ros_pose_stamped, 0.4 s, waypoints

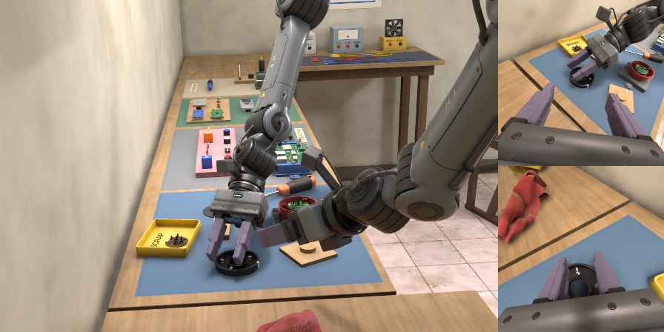R 421 36 37, 33 75 -58, 91 -41 0, 40. L 322 147 132, 50 -71 -50, -82 -57 1, 80. Base. Camera 425 1007 544, -5 -94 -33, -100 7 -4
right_pose: {position: {x: 0.4212, y: 0.0359, z: 0.0372}, orientation: {x: -0.744, y: -0.484, z: -0.385, w: 0.252}}
right_gripper: {position: 0.0401}
left_pose: {position: {x: 0.3216, y: 0.1472, z: 0.1319}, orientation: {x: 0.768, y: -0.398, z: 0.444, w: 0.234}}
left_gripper: {position: 0.0799}
base: {forward: 0.0000, left: 0.0000, turn_left: 0.000}

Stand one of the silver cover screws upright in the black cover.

right_pose: {position: {x: 0.4122, y: 0.0384, z: 0.0357}, orientation: {x: -0.743, y: -0.478, z: -0.394, w: 0.255}}
right_gripper: {position: 0.0106}
left_pose: {position: {x: 0.3211, y: 0.1474, z: 0.1318}, orientation: {x: 0.768, y: -0.398, z: 0.444, w: 0.235}}
base: {forward: -0.0001, left: 0.0000, turn_left: 0.000}
